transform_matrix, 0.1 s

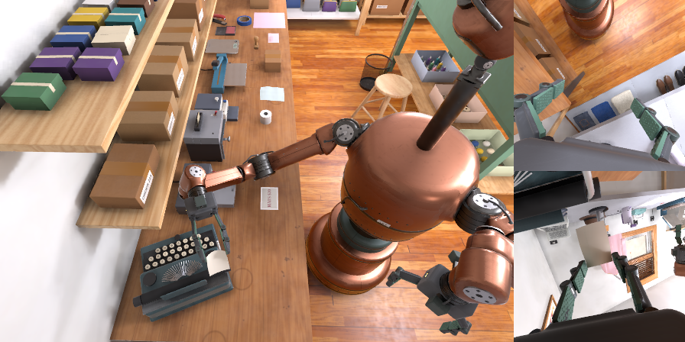R 752 -238 250, 39 92 -6, -92 38 -5, 59. L 460 240 250, 0 0 -100, 0 100 0, 138. Camera 851 53 1042, -40 -42 -81, -73 69 0
right matrix: 0.024 -0.922 0.386 0.752 -0.070 0.384 0.921 -0.238 -0.997 -0.049 -0.056 0.250; gripper: 0.059
left matrix: -1.000 0.000 0.001 0.460 0.000 1.000 0.000 0.240 -0.001 0.000 -1.000 0.250; gripper: 0.138

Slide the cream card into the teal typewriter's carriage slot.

right matrix: 0.025 -0.922 0.386 0.752 -0.069 0.384 0.921 -0.237 -0.997 -0.049 -0.054 0.248
left matrix: -1.000 0.000 0.000 0.460 0.000 1.000 0.000 0.240 0.000 0.000 -1.000 0.240
